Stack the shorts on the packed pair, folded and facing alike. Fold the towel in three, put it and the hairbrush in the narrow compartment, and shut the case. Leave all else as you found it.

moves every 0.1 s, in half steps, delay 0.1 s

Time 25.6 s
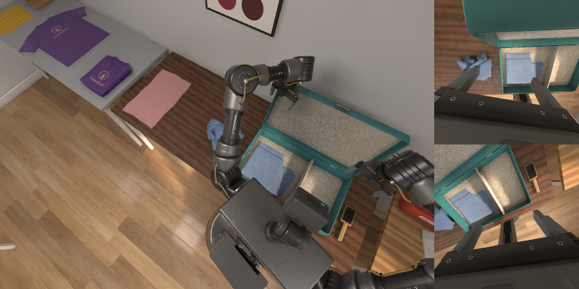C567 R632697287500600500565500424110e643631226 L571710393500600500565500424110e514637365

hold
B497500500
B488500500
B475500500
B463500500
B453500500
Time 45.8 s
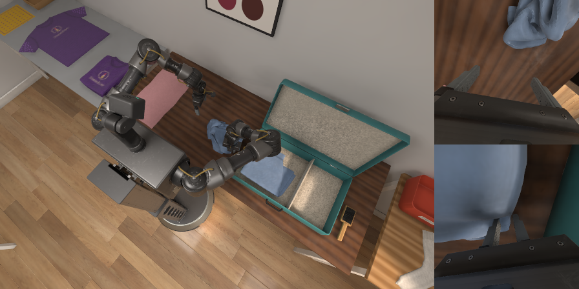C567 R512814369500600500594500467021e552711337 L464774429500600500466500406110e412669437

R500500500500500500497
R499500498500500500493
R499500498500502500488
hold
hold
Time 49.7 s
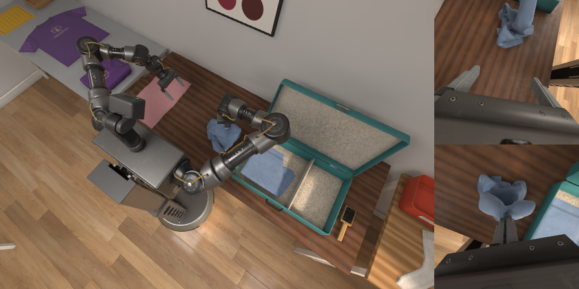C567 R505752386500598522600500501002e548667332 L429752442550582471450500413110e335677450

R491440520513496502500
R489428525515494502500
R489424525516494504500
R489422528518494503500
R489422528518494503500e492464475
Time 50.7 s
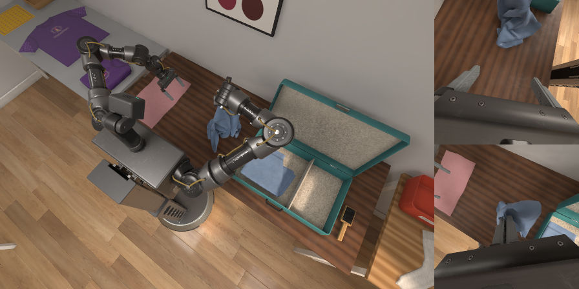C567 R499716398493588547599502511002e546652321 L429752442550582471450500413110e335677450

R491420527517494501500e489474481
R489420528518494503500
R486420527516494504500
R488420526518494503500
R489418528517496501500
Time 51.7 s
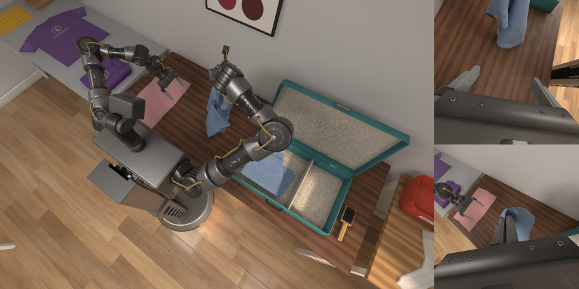C567 R494676411484571569598502521002e540642315 L429752442550582471450500413110e335677450

R488418526518494503500
R488424523517496501500
R490430522517496501500
R492442517514496501500
R493458511510496501500
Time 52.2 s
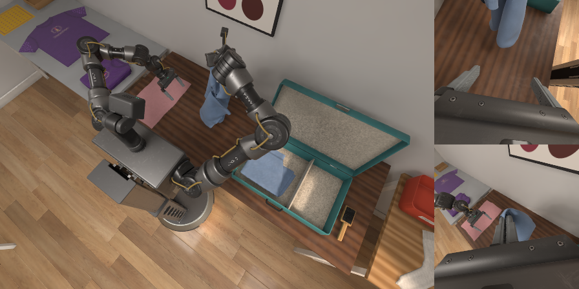C567 R491656418479559578597500526002e536638315 L429752442550582471450500413110e335677450

R497476507505498501500
hold
hold
hold
hold
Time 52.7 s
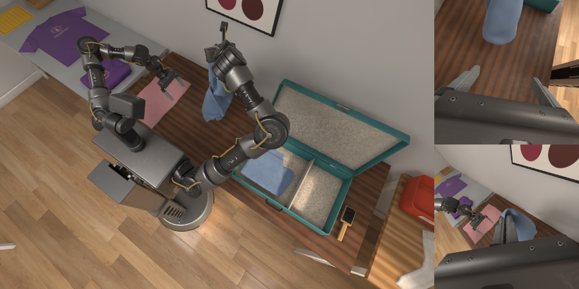C567 R490653419478558579596500527002e536637316 L429752442550582471450500413110e335677450

hold
hold
hold
hold
hold
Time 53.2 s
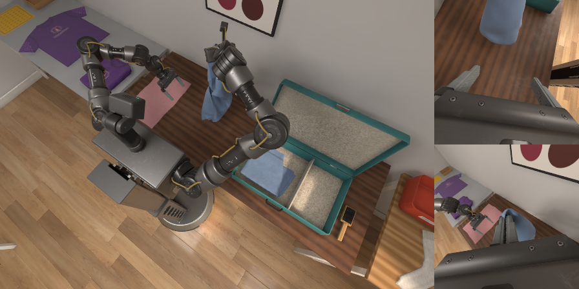C567 R490653419478558579596500527002e536637316 L429752442550582471450500413110e335677450

hold
hold
hold
hold
hold
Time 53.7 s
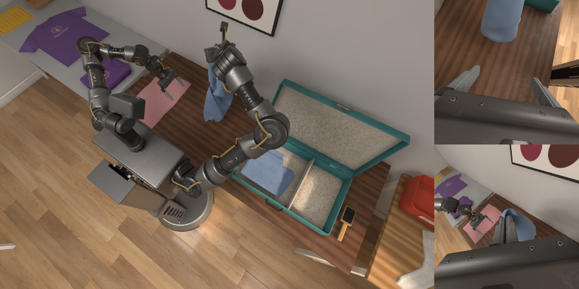C567 R490653419478558579596500527002e536637316 L429752442550582471450500413110e335677450

hold
hold
hold
hold
hold
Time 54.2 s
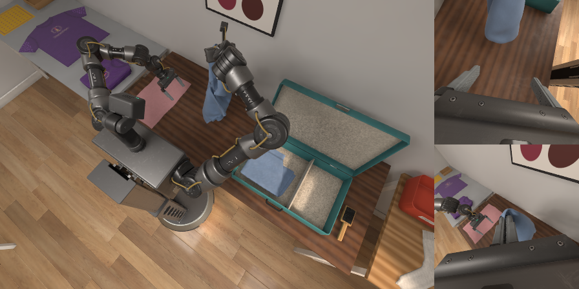C567 R490653419478558579596500527002e536637316 L429752442550582471450500413110e335677450

hold
hold
hold
hold
hold
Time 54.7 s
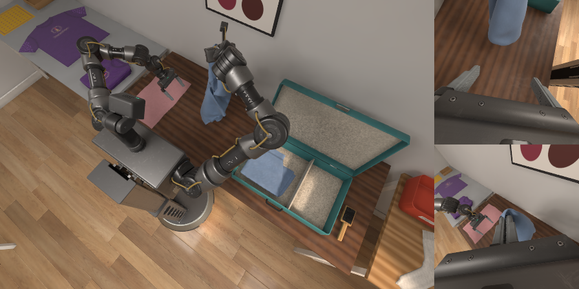C567 R490653419478558579596500527002e536637316 L429752442550582471450500413110e335677450

hold
hold
hold
hold
hold
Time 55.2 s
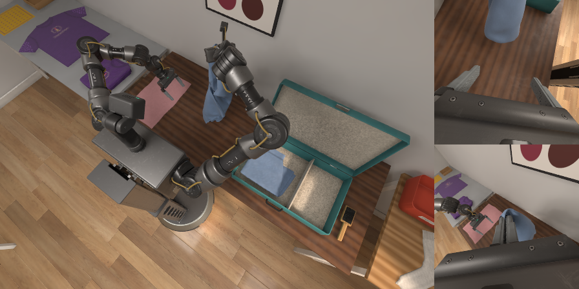C567 R490653419478558579596500527002e536637316 L429752442550582471450500413110e335677450

hold
hold
hold
hold
hold
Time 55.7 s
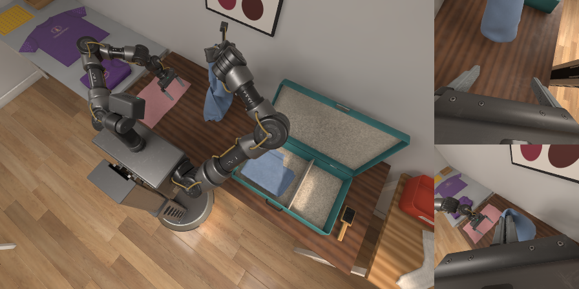C567 R490653419478558579596500527002e536637316 L429752442550582471450500413110e335677450

hold
hold
hold
hold
hold
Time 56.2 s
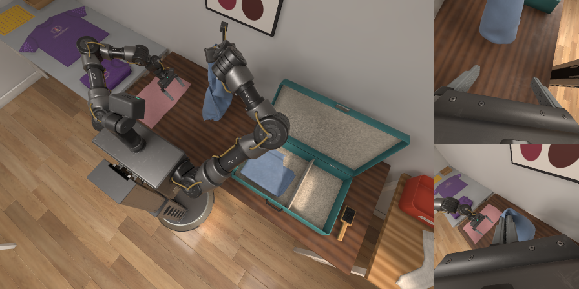C567 R490653419478558579596500527002e536637316 L429752442550582471450500413110e335677450

hold
hold
hold
hold
hold
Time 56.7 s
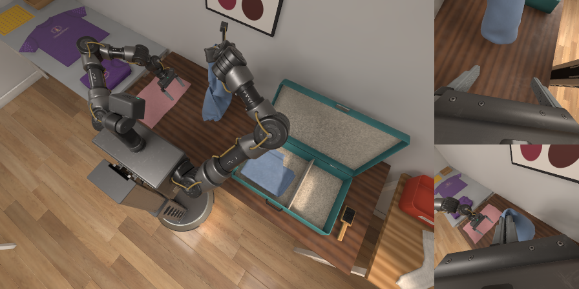C567 R490653419478558579596500527002e536637316 L429752442550582471450500413110e335677450

hold
hold
hold
hold
hold
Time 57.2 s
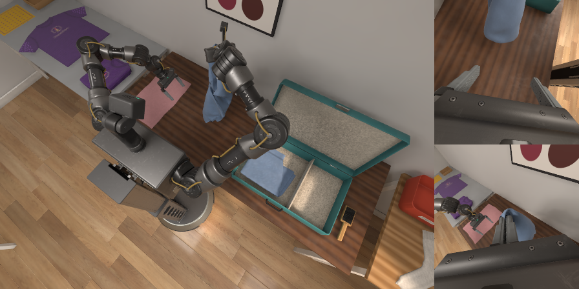C567 R490653419478558579596500527002e536637316 L429752442550582471450500413110e335677450

hold
hold
hold
hold
hold
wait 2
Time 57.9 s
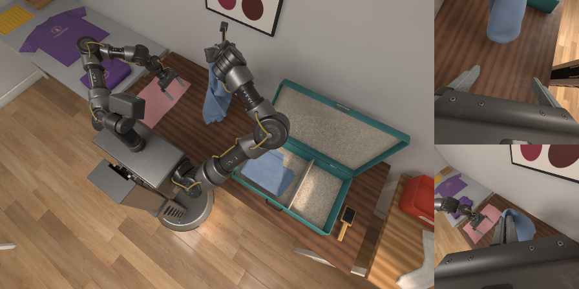C567 R490653419478558579596500527002e536637316 L429752442550582471450500413110e335677450

hold
hold
hold
hold
hold
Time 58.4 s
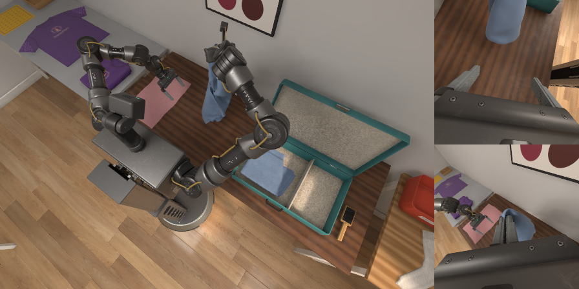C567 R490653419478558579596500527002e536637316 L429752442550582471450500413110e335677450

hold
hold
hold
hold
hold
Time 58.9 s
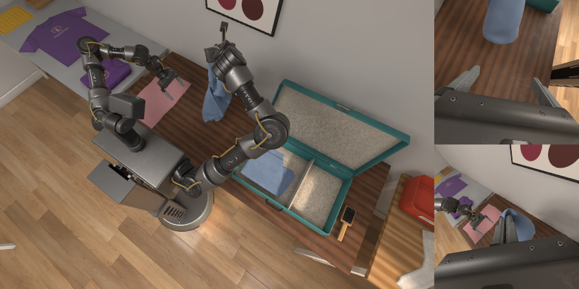C567 R490653419478558579596500527002e536637316 L429752442550582471450500413110e335677450

hold
hold
hold
hold
hold
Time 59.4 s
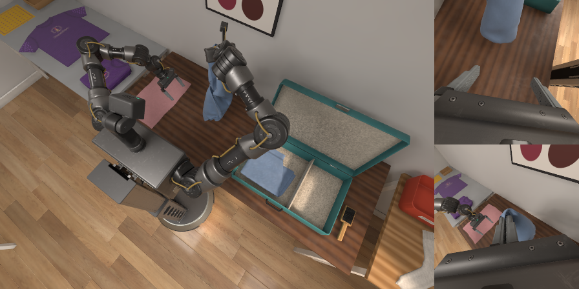C567 R490653419478558579596500527002e536637316 L429752442550582471450500413110e335677450

hold
hold
hold
L500500500502502499500
R498498497503498501500 L500500500504506495500
R500498496500494500500 L502500499506510491500
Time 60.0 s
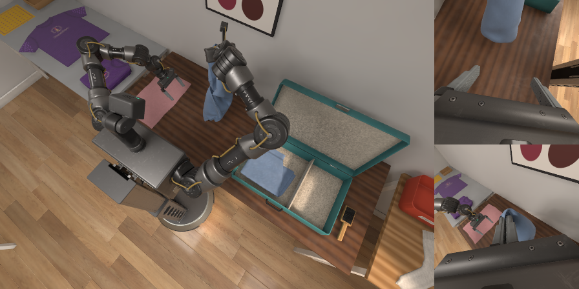C567 R490653419478557579596500527002e536638316 L429752442550582471449501414110e334677450

R499498494500492500500 L502498499511514487500
R499498494500490500500 L503498501513520483500
R496498493500488500500 L504498502516524481500
R498498492499486498500 L504498502518524480500
R498498492499484498500e503502493 L505498501517526478500
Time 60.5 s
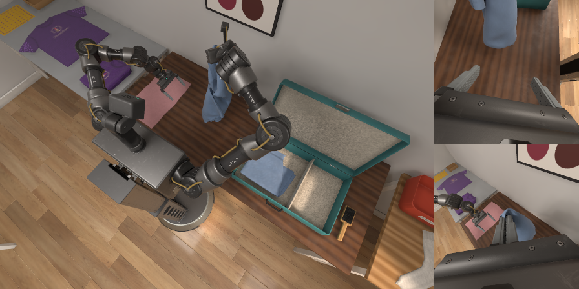C567 R490653418471558576593500536002e538639315 L430752443557577472436520425110e331680450

R498498492499486498500 L503498501517526478500e484508496
R497498490500486500500 L504496502519526477500
R498498489500486500500 L503496501519526477500
R499500491498486501500 L504498500517526478500
R500498493497486499500 L505498501517526478500
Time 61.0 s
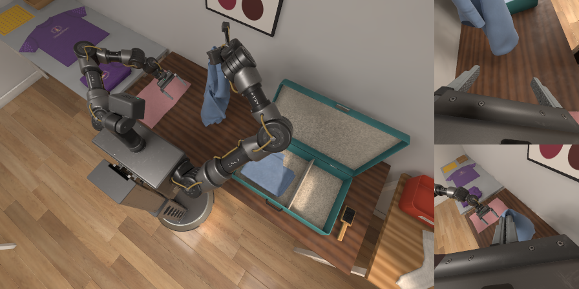C567 R490653416463559572589499546002e539640314 L431752443564571470428541444110e328682449

R499500494499486498500 L504498502517526478500
R498500492499486498500 L502496503519526477500
R497500490500486500500 L503496501517526478500
R498498489500486500500 L504496500517526478500
R499498491499486498500 L504498500517526478500
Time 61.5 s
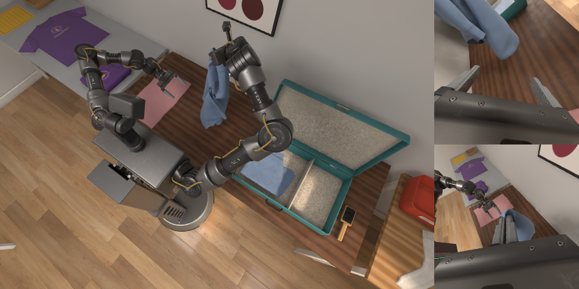C567 R489653414456561566583499556002e540641314 L432751444569563465428562469110e325686449

R500498493497486499500 L503498501519526477500
R499498494497486499500 L501498502519526477500
R498498492500486500500 L501496502519526477500
R498498492500486500500 L503496501517524478500e504518502
R501498490500486500500 L503498498517526478500
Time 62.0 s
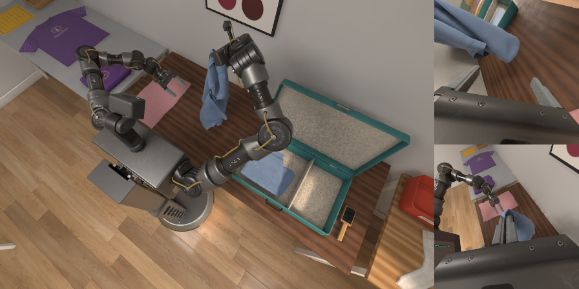C567 R489653412449562559575499566002e540641315 L433750444572555458438578497110e325688449

R501500490497486499500 L503498501517526478500
R499500491497486499500 L503498501517526478500
R499498494499486498500 L501498502517526478500
R500498493500486500500 L500498500517524478500
R499498491500486500500 L503498501520520476500
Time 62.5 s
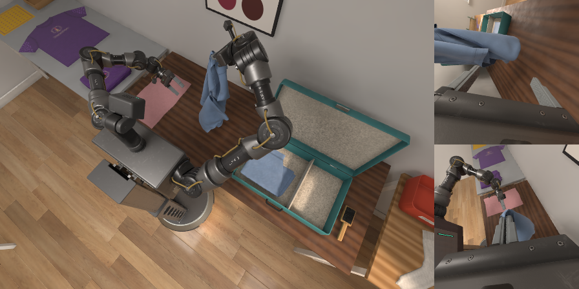C567 R489653410442563552567500575002e539641316 L433750444571548449456587522110e327691450

R501500490500486500500 L505498501521516473500
R499498491499486498500 L505496501522514470500
R500498493500486500500 L504496502520514471500
R499498494500486500500 L505496504522512470500
R500498493500486500500 L507496503522512470500
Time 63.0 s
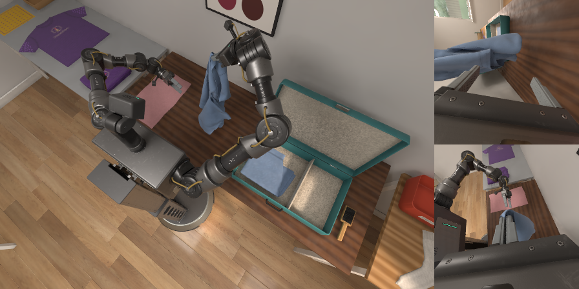C567 R489653408436564543556500583002e538640318 L435749445575540447485588545110e327694451

R502498492500484500500 L508498502522512470500
R503498489500484500500 L507496500522512470500e501510502
R501500490500486500500 L507498500521512469500
R500500493499486498500 L509496499519512470500
R500500493499486498500 L509498499520512471500
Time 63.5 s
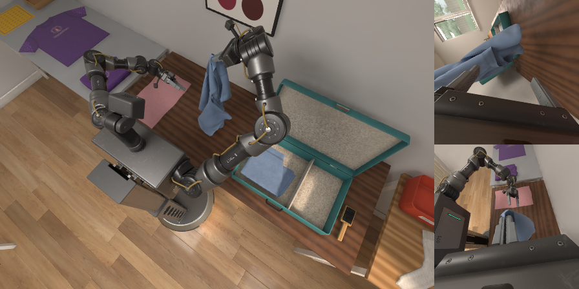C567 R490653406432564535546500589002e537639319 L437749445578530446510580560110e328697451

R500498493500486500500 L510496501522510470500
R502498492500486500500 L507496500522512470500
R504498491500486500500 L509496499521512469500
R502498492500484500500 L509496499522512470500
R502500492500484500500 L508498498522512470500
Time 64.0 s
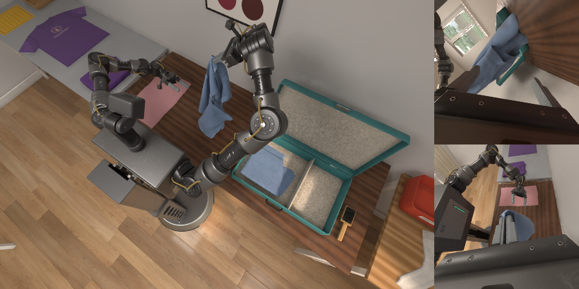C567 R490653405429565526533500594002e533636321 L439748445579520442538559572110e331702452

R502500492500486500500 L509496499522512470500
R502498492499486498500 L511498498519512470500
R502498492499486498500 L511496498521512469500
R502498492500486500500 L510498497522512470500e524510509
R502500492500486500500 L508498498522512470500e526510508
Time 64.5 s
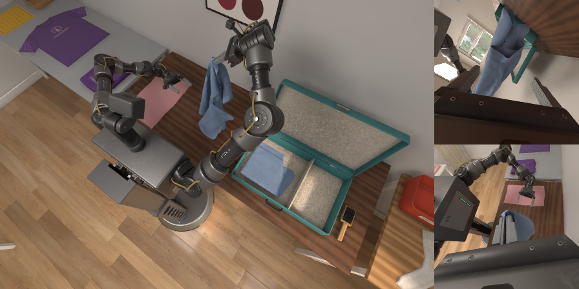C567 R491653403427566516521500598002e529634323 L441747445577511437558532575110e336706454

R502498492500484500500 L511498498520512471500
R504498491500486500500 L511498498518510472500
R502498492500488500500 L508498498519510474500
R503500493500490500500 L505498497515508479500
R502498496500492500500 L505498497511506484500
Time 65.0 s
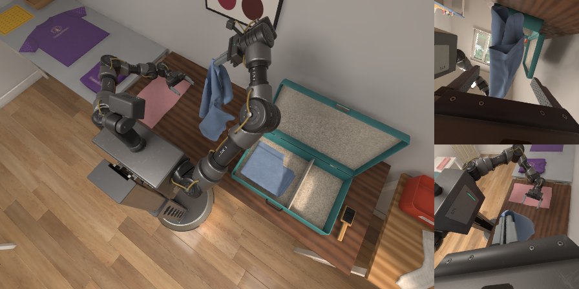C567 R491653401426567508510500599002e526632325 L444747445572505431569504572110e342709455

hold
R499498498 L502498499502502496500
hold
hold
hold
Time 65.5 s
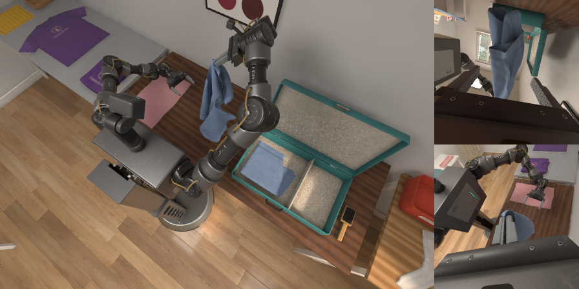C567 R492653401426567507509500600002e525632325 L444746445571504430570500571110e343710455

hold
hold
hold
hold
hold
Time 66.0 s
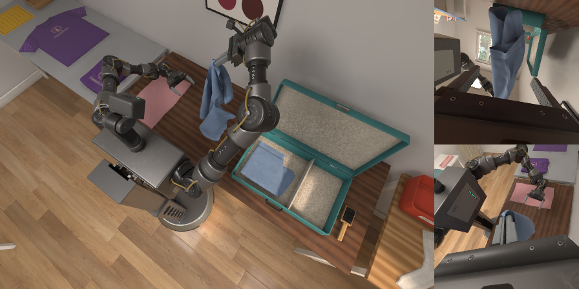C567 R492653401426567507509500600002e525632325 L444747445571504430570500571110e343710455

hold
hold
hold
hold
hold
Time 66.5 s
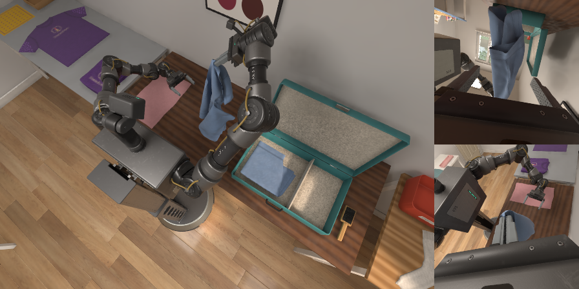C567 R492654401426567507509500600002e525632325 L444747445571504430570500571110e343710455

hold
hold
hold
hold
hold
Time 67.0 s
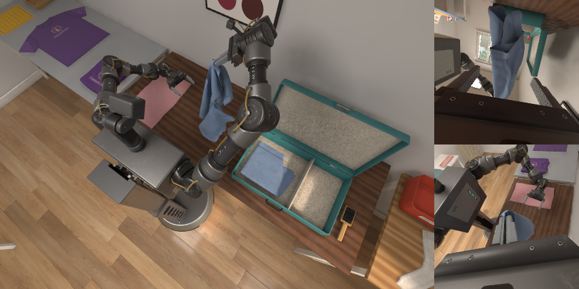C567 R492653401426567507509500600002e525632325 L444747445571504430570500571110e343710455

hold
L512500488
L526500473
L545500451
L562500437
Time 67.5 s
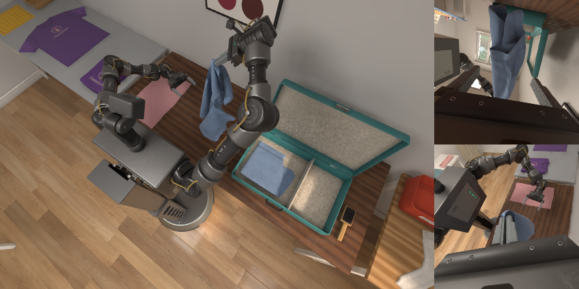C567 R491653401426567507509500600002e525632325 L449747440571504430570500571110e346710456

L570500430
L566502432
L553500445
L536500459
L518500480e519500500
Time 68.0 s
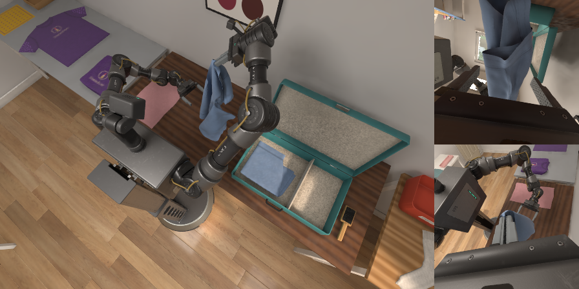C567 R492654401426567507509500600002e525632325 L463747426571504430570500571110e355710457

Le512496500
hold
hold
hold
hold
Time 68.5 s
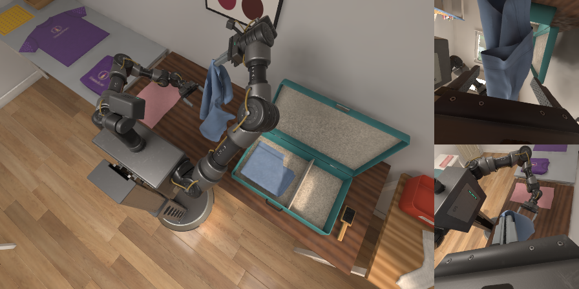C567 R492653401426567507509500600002e525632325 L465747424571504430570500571110e358709457

hold
hold
hold
hold
hold
